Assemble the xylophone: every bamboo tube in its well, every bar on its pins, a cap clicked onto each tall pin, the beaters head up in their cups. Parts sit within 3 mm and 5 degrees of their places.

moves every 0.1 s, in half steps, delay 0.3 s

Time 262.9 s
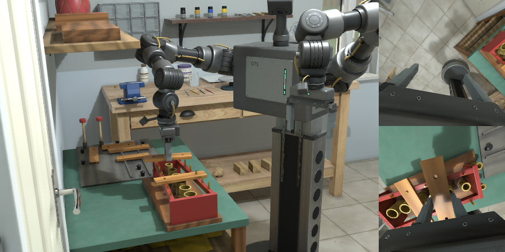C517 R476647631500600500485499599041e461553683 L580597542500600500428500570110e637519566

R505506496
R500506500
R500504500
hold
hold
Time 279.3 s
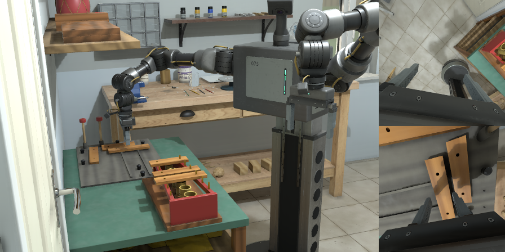C517 R420673752499600501472499596050e461577787 L580597542500600500428500570110e637519566

R500528500
hold
R500508500
hold
R500500500
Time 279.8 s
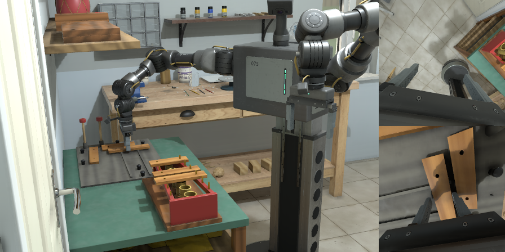C517 R419680751499600501472499596050e459578785 L580597542500600500428500570110e637519566

hold
R500498500500500500484
hold
hold
hold
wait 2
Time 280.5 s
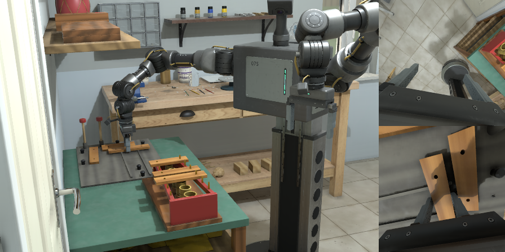C517 R419681751499600501473499596042e459579784 L580597542500600500428500570110e637519566

R500500500500500500492
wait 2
R502492499
R502484495
R508480484
R515482468
R524484449
R532482431
R540474414
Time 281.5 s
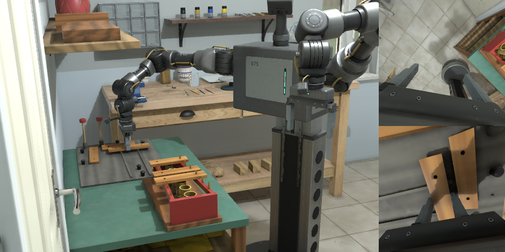C517 R420679750499600501473499596041e459578785 L580597542500600500428500570110e637519566

R547466400
R551460392499498498500
R553458387
R552458385e467476425
R554460385
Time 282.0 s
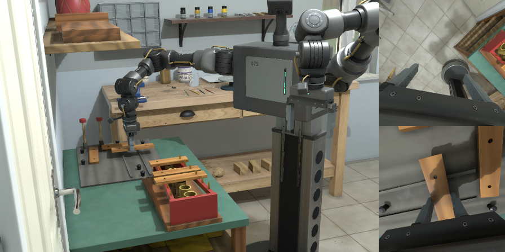C517 R427674734499600501473499596041e456577779 L580597542500600500428500570110e637519566

R553460387
R553460387
R553458387e477470397
R554458385e482454388
R552458385e491450378
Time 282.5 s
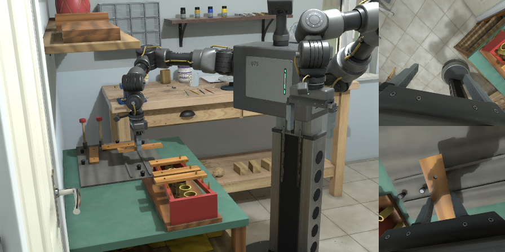C517 R439664707499600501472499596041e448572762 L580597542500600500428500570110e637519566

R553458387e499454377
R555458386500498500500e508450378
R555458386e516452381
R553460387e522460385
R551464388e527472387
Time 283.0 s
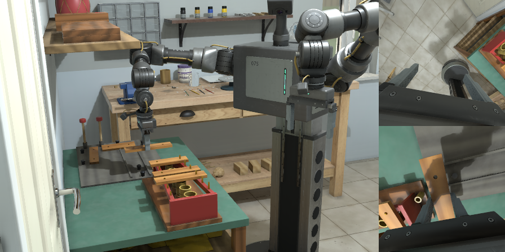C517 R451655680499600501472499596041e444563735 L580597542500600500428500570110e637519565

R552470385e531480387
R552478385e538486387
R554486385e545492388
R554492385e550496391
R555498386
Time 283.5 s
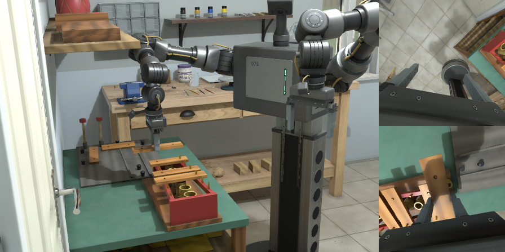C517 R463646654499600501471499596041e449554708 L580597542500600500428500570110e637519566

R553500387
R553504387
R551506388497498499500
R551508392
R546510401
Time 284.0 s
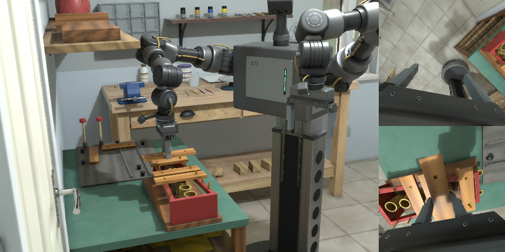C517 R475644629500600501471499596041e461554681 L580597542500600500428500570110e637519565

R537510417
R530512436
R519512457
R512510471
R505510487
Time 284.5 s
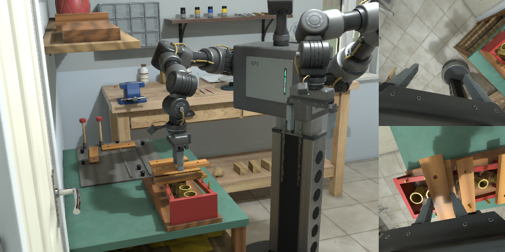C517 R487646602500600500470500595041e479558660 L580597542500600500428500570110e637519565

R501510497
R498508501
R498506501
R500502500
hold
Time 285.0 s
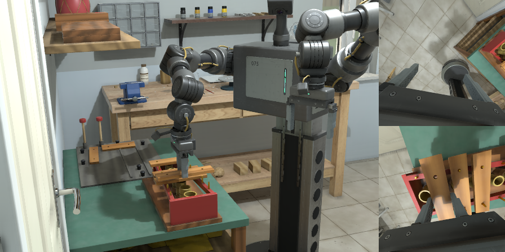C517 R490649596500600500470500595041e485561655 L580597542500600500428500570110e637519565

hold
hold
R501502502501500502500
R501508502
R501518502
R500526500
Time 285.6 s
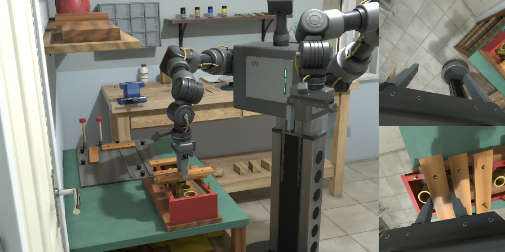C517 R489650596500600500470500595041e485562655 L580597542500600500428500570110e637519565

R500530500
R500530500
R500528500
R500526500
R501518502
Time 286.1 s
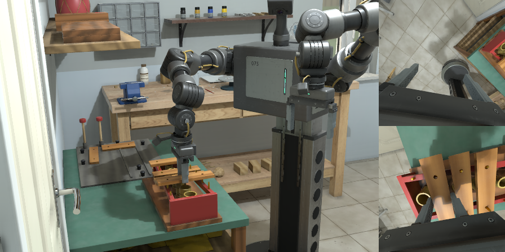C517 R490654596499600500470499595041e486565654 L580597542500600500428500570110e637519565

hold
hold
R500502500500500500510
R500502500500500500505
hold
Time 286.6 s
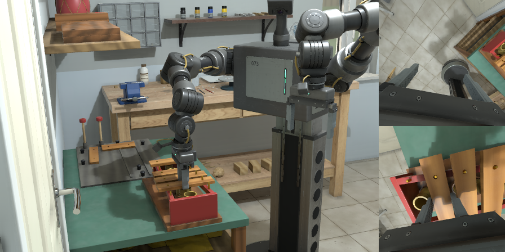C517 R490659596499600500470500595042e486568653 L580597542500600500428500570110e637519565

hold
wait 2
R500484500
R499472503
R494462511
R488466524502500499505e478468520
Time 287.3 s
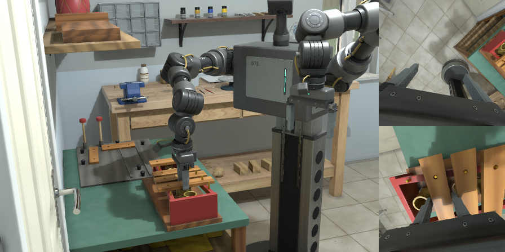C517 R490659596499600500470499595046e486568653 L580597542500600500428500570110e637519565

R473470546e457464537
R461474568503500501500
R449480591503500501500
R444484601504500500500
R439488610504500500500
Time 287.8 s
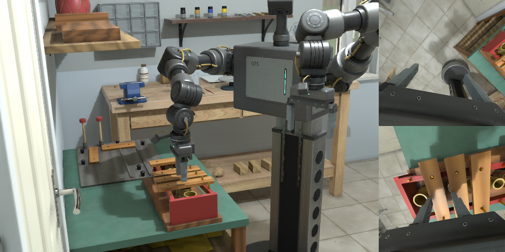C517 R488652600499600501470499595052e482562657 L580597542500600500428500570110e637519566

R439490610504500500500
R439494610504500500500
R440496607504502500500
R439498608505502502500e451486590
R440502607505500502500e457488589
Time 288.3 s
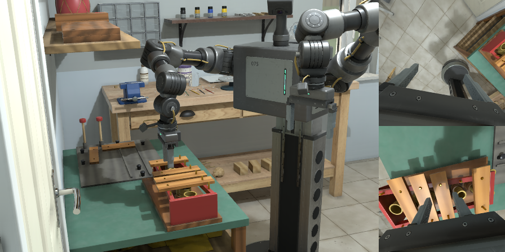C517 R476649620498600503470497595051e464557676 L580597542500600500428500570110e637519566

R439504610505500502500e460494592
R439506610504500500500e463500598
R439508610504500500500e469500597
R439512610504500500500
R439514610504500500500
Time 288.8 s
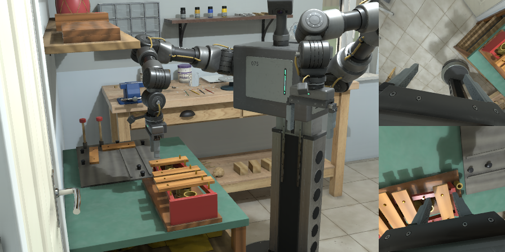C517 R462648646497600506471493595051e452555698 L580597542500600500428500570110e637519565

R440516607504500500500
R439520608505500502500
R439522608505500502500
R439524610505502502500e496514588
R439522610e501510586
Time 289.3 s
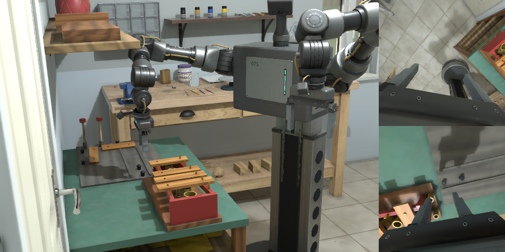C517 R447651674497600509471490595051e446556722 L580597542500600500428500570110e637519566

R440524607505500502500e503514581
R440524607e507520584
R440526607505500502500e509522579
R439526610e512522575
R439526610505500502500
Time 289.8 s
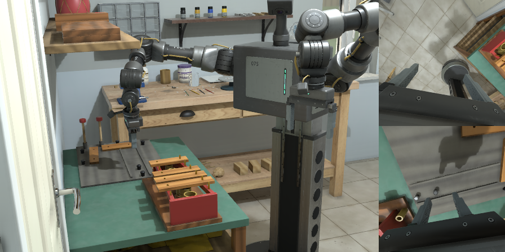C517 R433657699496599513471487595051e445560743 L580597542500600500428500570110e637519565

R439526610
R439524608505500502500e514534561
R439524608e515540557
R439524610505502502500e514534544
R439524610e512526534
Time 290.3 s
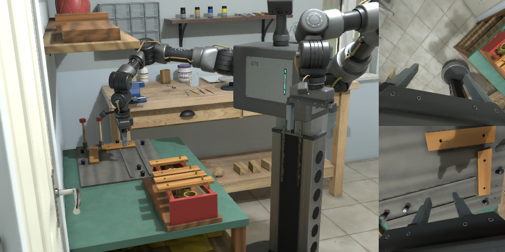C517 R419663725495599516471483594051e448565760 L580597542500600500428500570110e637519566

R443522597503500503500e509526527
R451518585503500503500e506522519
R465518562
R477516540
R487512516
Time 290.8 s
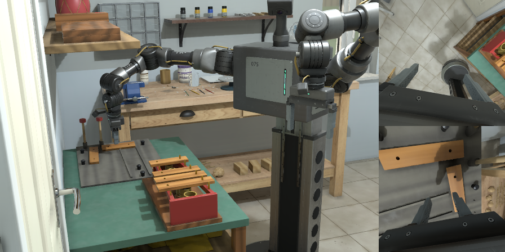C517 R405668750495598519472481594051e451573770 L580597542500600500428500570110e637519566

R496510506
hold
hold
hold
R500510500502500499500
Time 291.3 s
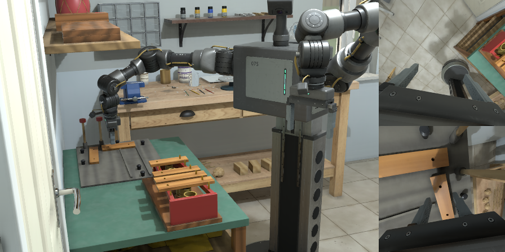C517 R400672759494598520472479594051e451575770 L580597542500600500428500570110e637519566

R499522503
R499532507e499522492
R499536509
R499534509
R499530507
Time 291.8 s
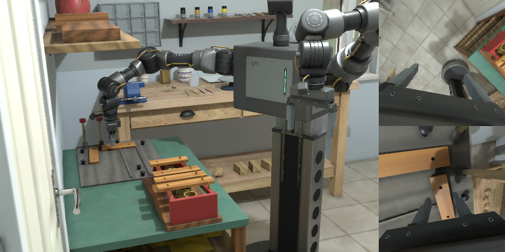C517 R400675760494598521472478594051e451576769 L580597542500600500428500570110e637519566

R500518504
hold
hold
R500502500500500500483
hold
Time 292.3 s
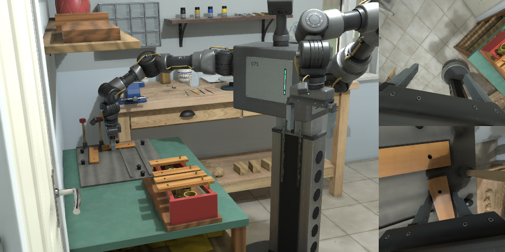C517 R400681761494598521472478594051e450581768 L580597542500600500428500570110e637519566

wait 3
R500500500
hold
hold
R501488497
R505476491
R513466475499500498500
R525464457497500499500
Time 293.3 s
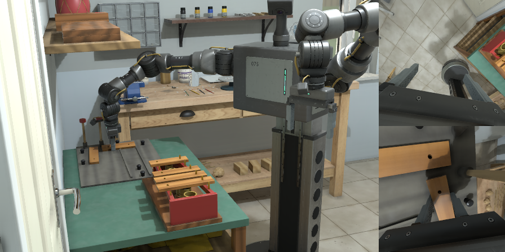C517 R400682761494598521472478594041e451581768 L580597542500600500428500570110e637519566

R541462431497500499500
R553462413495500498500
R559460397
R562460394495500498500
R563462392495500498500e489478468
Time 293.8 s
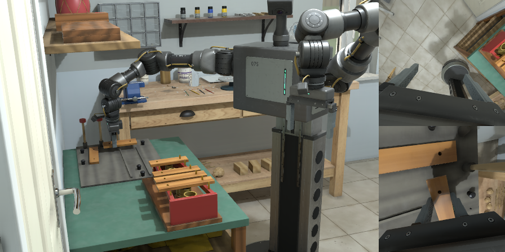C517 R403676756494598520472479594041e451577770 L580597542500600500428500570110e637519566

R565462391494500496500e486476460
R565462391494500496500e483468444
R563462392e483470442
R561462392495500498500e484460435
R565462391495498498500e485460428
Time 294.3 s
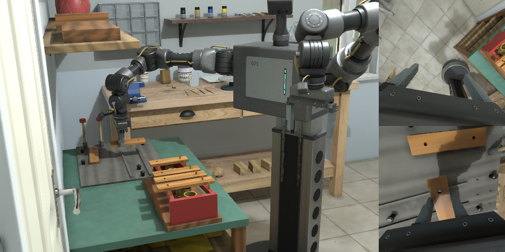C517 R416667732495599516472483595041e449573765 L580597542500600500428500570110e637519566

R565464391495498498500e489454420
R565464391495500498500e492458412
R561466392495500498500e494464414
R562468394495500498500e498470412
R562472394494500496500e503470412
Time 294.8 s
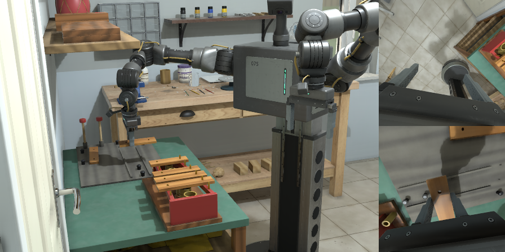C517 R432657704496599512471488595041e446564750 L580597542500600500428500570110e637519566

R563472392494500496500e510462403
R561474392495498498500e514464403
R563478392495498498500e518472402
R562484394495500498500
R564488393495500498500
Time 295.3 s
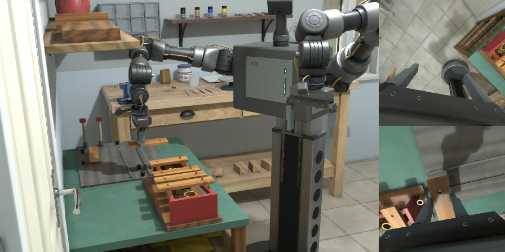C517 R445650681498600508471492595041e446556729 L580597542500600500428500570110e637519566

R562494394495500498500
R562498394493498499500
R557502403
R551504414496498500500e534502421
R537506437496500500500
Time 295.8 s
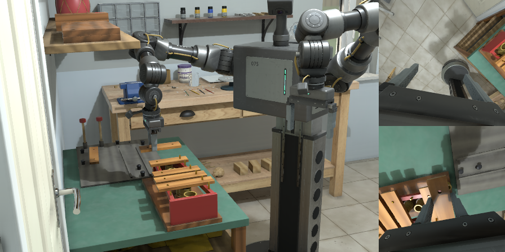C517 R461646653499600504470496595041e450553705 L580597542500600500428500570110e637519566

R523510460
R510510483
R504510494
R500508500
R500506500
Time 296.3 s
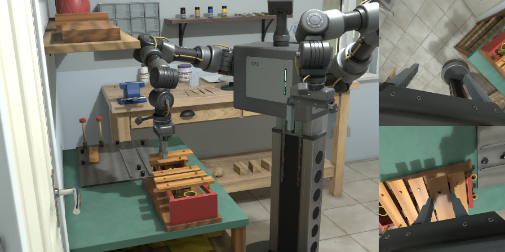C517 R471647635499600500470499595041e457554689 L580597542500600500428500570110e637519566

hold
hold
hold
R501504502
R501508502499502498500
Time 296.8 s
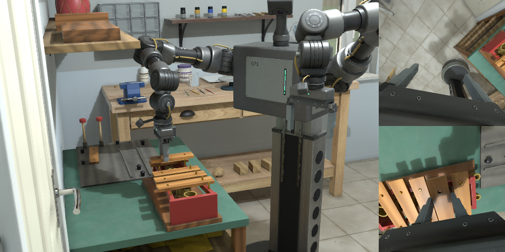C517 R472649634499600500470500595041e457555688 L580597542500600500428500570110e637519566

R501514502
R501520502
R501524502
R500524500
R499522498
R500524500
